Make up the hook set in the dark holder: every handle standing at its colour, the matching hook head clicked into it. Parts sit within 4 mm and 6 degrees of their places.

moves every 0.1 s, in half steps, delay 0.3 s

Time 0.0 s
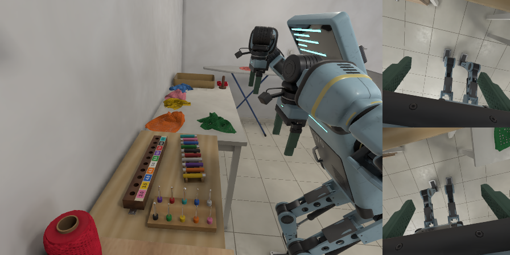C527 R571558479500600500508500600110e602528545 L571574388500600501508499600110e591540316

hold
B503502500
B512508500
B523515501
B534522501
B542527501
B547531501
B548532502
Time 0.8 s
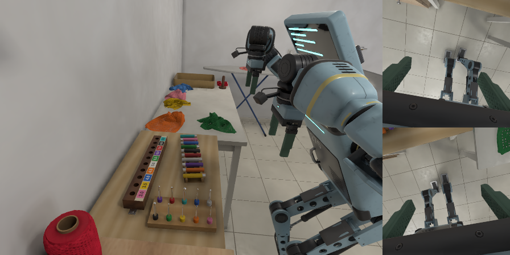C527 R565558476500600500508500600110e597528542 L565573384500600501508499600110e586540313

B548531502
B544529502
B538525501
B530520501
B520513500
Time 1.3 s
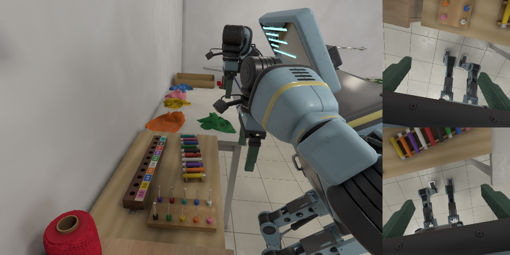C527 R536559460500600500507500600110e570528527 L537574368500600501508499600110e560540298

hold
hold
hold
hold
hold
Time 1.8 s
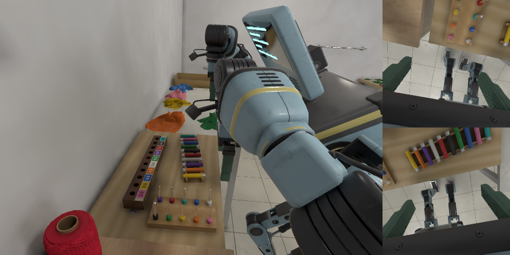C527 R523559453501600500507500600110e555528518 L524574361500600501507499600110e545540290

hold
hold
hold
R489524517502510501460 L493514488500500507460
R475550534504522501460 L482528476500500519460
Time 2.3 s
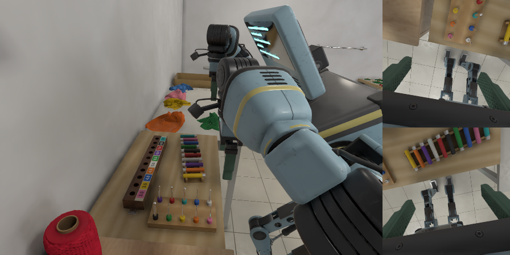C527 R524559453500600500507500600110e555528519 L525574362500600501507499600110e546540290

R470562545508546498460 L478536469502500530460
R472562546512570500460e505512515 L477536466503498535460
R475556541514580500460e504504508 L481532471501498527460
R477548535514582500468 L485524478501500513460
R478546533516584501500 L491514489499500504471
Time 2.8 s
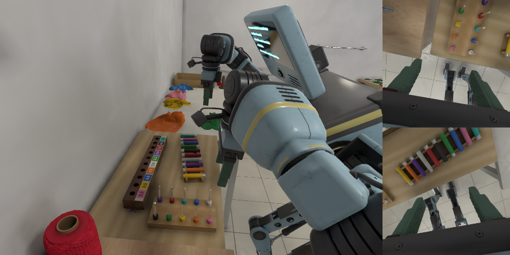C527 R519569461501600504533496594066e555532522 L522580357483599502508500600072e549544285

R479544532516584501500e496498495
R481544533516584501500e494498494
R481542533515582503500e493504496
R479544532513582502500e491508496
R479544532513584502500e489510495
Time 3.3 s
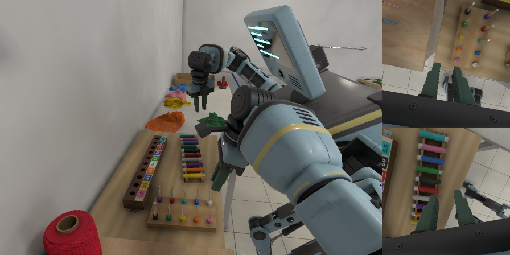C527 R513582470509598515590485541027e555533523 L519584353474596502507500600021e554549280

R480544530516584501500e489510495
R481546528516582501500e489512495
R482546527513582502500e489512498
R482548527513584502500e489524505
R481550528516584501500e486540510
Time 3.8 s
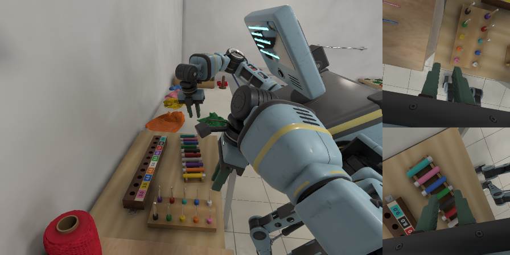C527 R508595479523596517591485462027e552535521 L519584353474596502507500600021e554549280

R483556530516582501500e489536509
R481566528513578502500e489528505
R482576527512570500500e488532504
R487574520509546501500e491544511
R492558512504520501500e494546513
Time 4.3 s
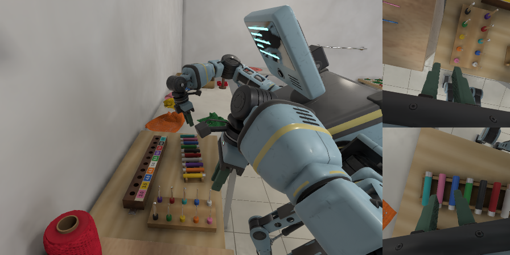C527 R503609486532594508537495407027e549543522 L519584353474596502507500600021e554549280

R497532505
hold
hold
hold
R499516497499500502500
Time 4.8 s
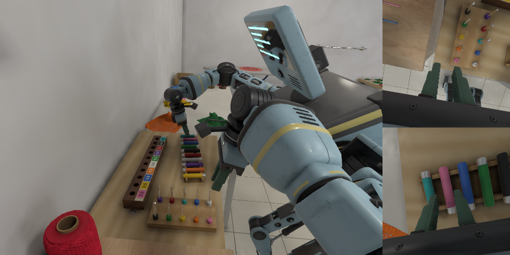C527 R500624490535594503508500400027e546553524 L519584353474596502507500600021e554549280

R501532496
R502538497
R501538498
R500528500
R500516500500500500473
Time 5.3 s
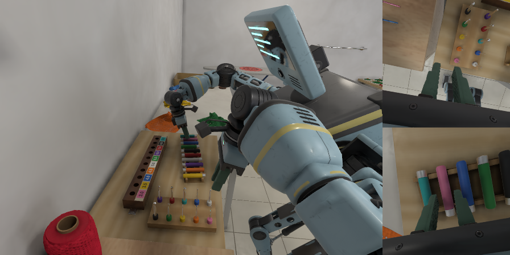C527 R500628490534594503509500400027e546554524 L519584353474596502507500600021e554549280

hold
R500502500
hold
R500496500
R498472499
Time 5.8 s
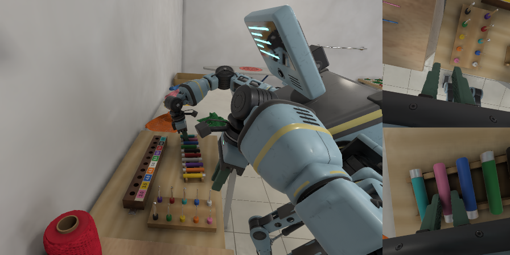C527 R501633490534594503509500400017e545557524 L519584353474596502507500600021e554549280

R497440493499500502500
R493412478497496505500e511454495
R485398461492492512500
R475408433483484522500
R466430406472476535500
R458458386463468545500
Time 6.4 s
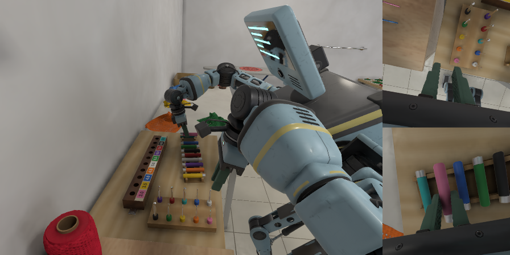C527 R500622488532595502510499400017e546551524 L519584353474596502507500600021e554549280

R453482375457462551500e501510506
R450496372455462554500e495520504
R452498370455462557500
R453498368454460559500
R454500369453460557500
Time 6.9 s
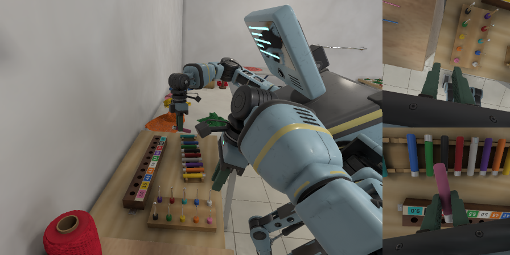C527 R490605462500598479538481409017e547547523 L519584353474596502507500600021e554549280

R453500368453460557500
R454498369454462556500e461582465 L500500500
R456498370458464554500
R457500373462468547500
R458508382472478535500
